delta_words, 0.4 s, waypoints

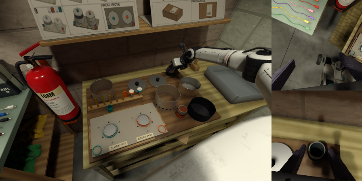R 267 513 693, -16 82 55, 96 0 28, 64. L -446 171 13, 0 100 0, 63 0 78, 128. Base. Head -26 47. Camera 1329, 0 73 68, 100 0 0

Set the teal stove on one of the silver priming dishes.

R up 2 tipaway 0 close 23 B500500500
